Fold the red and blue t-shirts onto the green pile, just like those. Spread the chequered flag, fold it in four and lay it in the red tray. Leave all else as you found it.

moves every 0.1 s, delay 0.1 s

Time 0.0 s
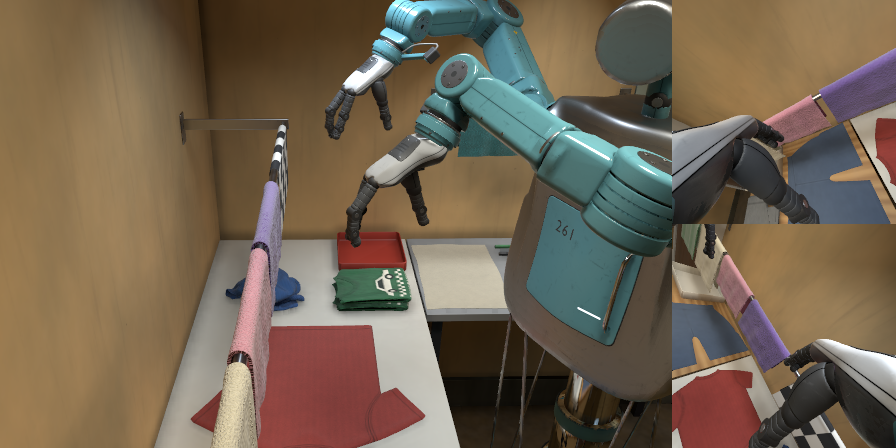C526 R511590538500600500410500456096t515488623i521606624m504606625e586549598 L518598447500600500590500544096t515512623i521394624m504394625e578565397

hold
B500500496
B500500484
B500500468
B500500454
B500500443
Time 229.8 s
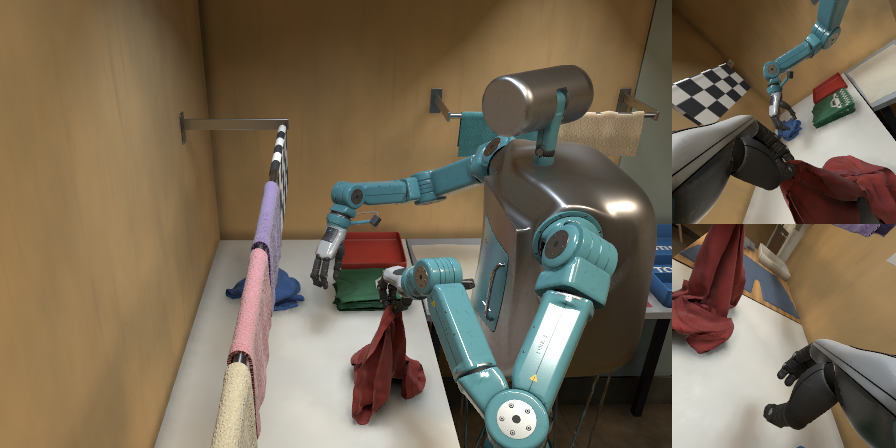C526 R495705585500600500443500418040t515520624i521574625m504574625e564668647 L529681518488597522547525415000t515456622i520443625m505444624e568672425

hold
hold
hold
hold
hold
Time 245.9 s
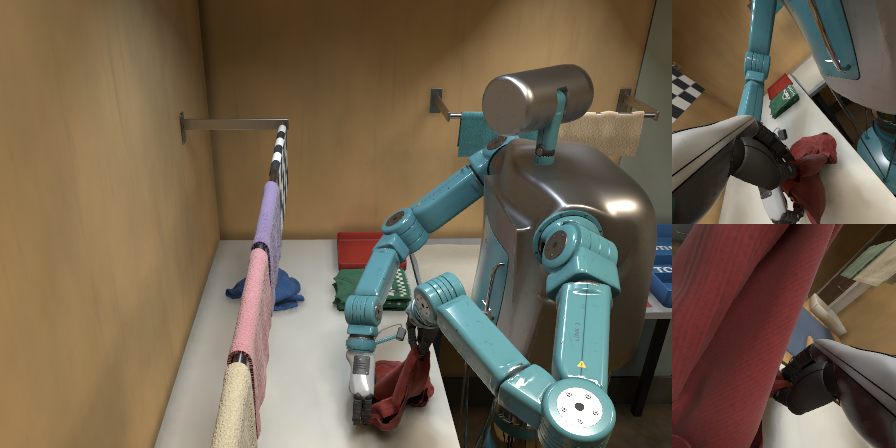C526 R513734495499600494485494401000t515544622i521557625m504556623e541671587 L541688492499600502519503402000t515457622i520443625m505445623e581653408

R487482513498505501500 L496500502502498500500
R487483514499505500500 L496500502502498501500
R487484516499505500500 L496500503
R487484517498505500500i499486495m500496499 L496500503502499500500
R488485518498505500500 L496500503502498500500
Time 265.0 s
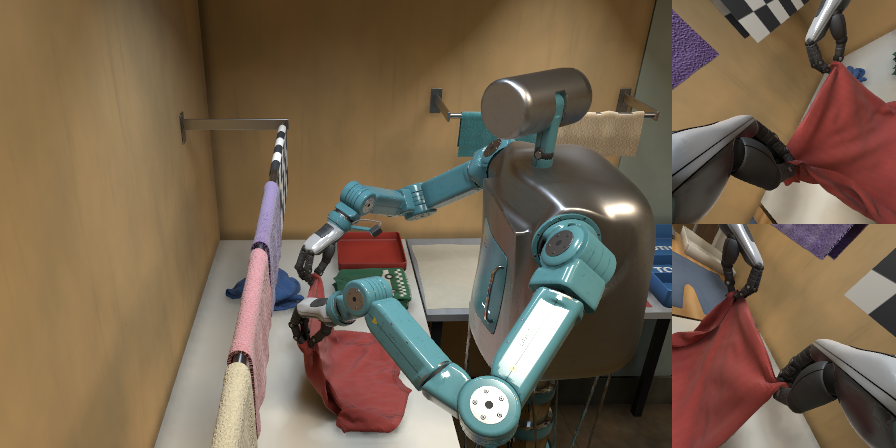C526 R485691563483598488420479443000t514544622i521557625m504556624e555673636 L486691502483598511580521444000t515456622i520443625m505444624e558669429

Re489514501 Le491514498
Re489514501 Le490514498
Re488514501 Le490514498
Re488514500 Le489514498
R500500500e487514500 Le489514499
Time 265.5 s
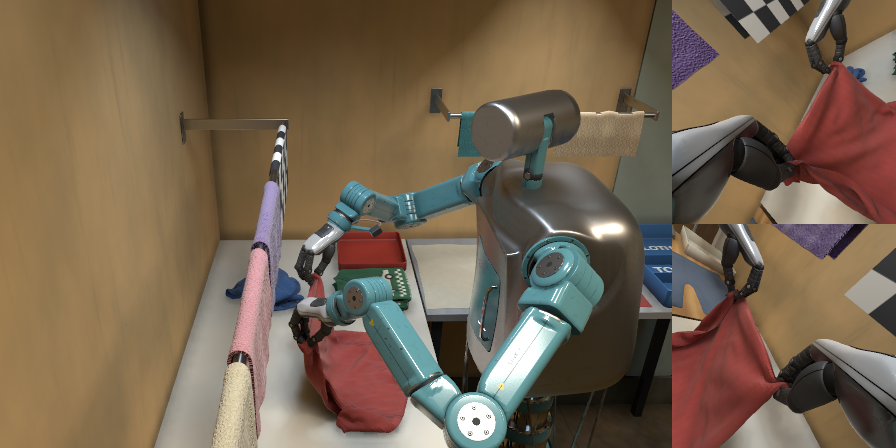C526 R485691563483598488421479443000t514544622i521557625m504556624e550681636 L486691502483598511580521444000t515456622i520443625m505444624e553677429

Re488513499 Le490513499
Re490510499 L500501500e491511499
Re491508500 Le492509499
Re492508500 Le493508500
R500501500e493507499 Le494508500
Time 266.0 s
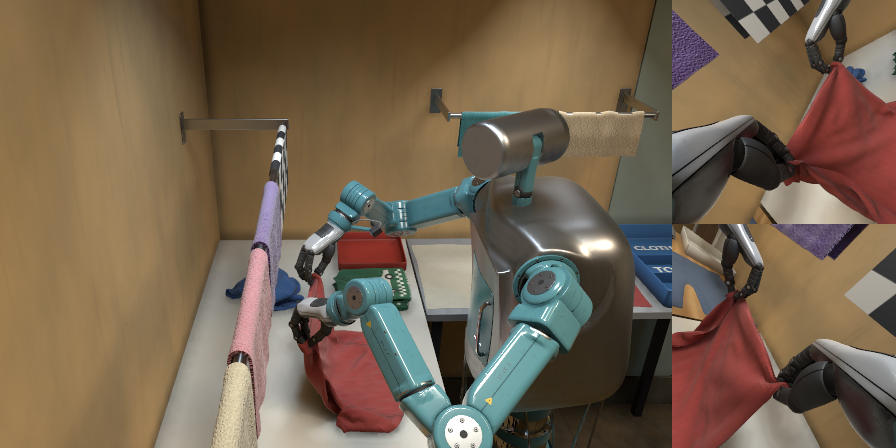C526 R485691563483598488420479443000t514544622i521557625m504556624e543688636 L486691502483598511580520444000t515456622i520443625m505444624e547683428

R500501500e493507499 Le494507500
Re494506500 Le495506500
Re495505500 Le496505500
hold
Re496503500 L500501500e497504499
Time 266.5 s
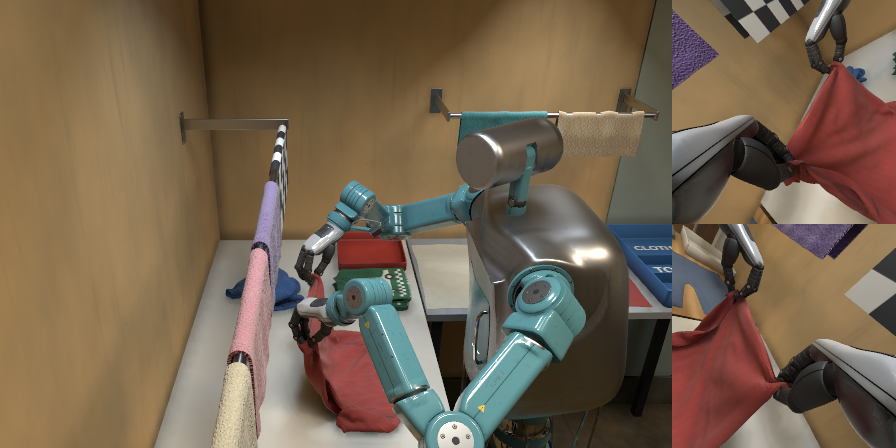C526 R485691563483598488421479443000t514544622i521557625m504556624e540690636 L486691502483598511580520444000t515456622i520443625m505444624e544686429

R500501500
hold
hold
hold
hold
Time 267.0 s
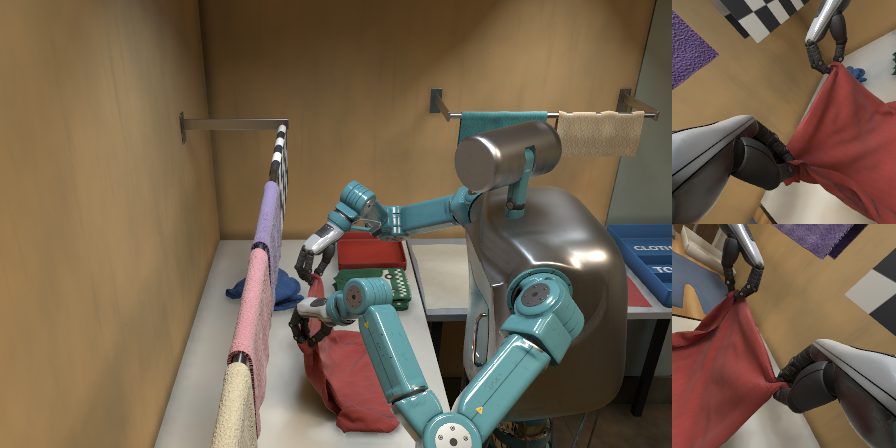C526 R485691563483598488421479443000t514544622i521557625m504556624e539691636 L486691502483598511580520444000t515456622i520443625m505444624e543687429

hold
hold
hold
hold
hold
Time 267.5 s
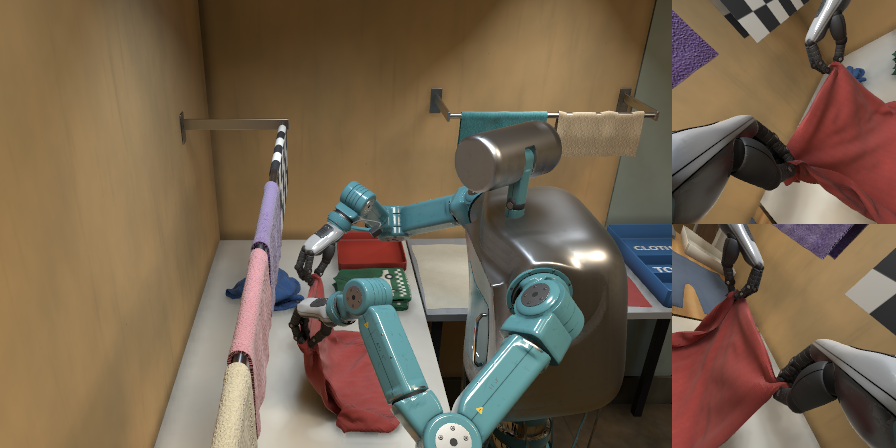C526 R485691563483598488420479443000t514544622i521557625m504556624e539691636 L486691502483598511580520444000t515456622i520443625m505444624e543687429

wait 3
R498502500 L498503500501499500500
R496505500500501500500 L496506500
R493510500 L493509499500499500500
R491513500500502500500 L490512499500499501500
R487517500499502501500 L487516500501498501500
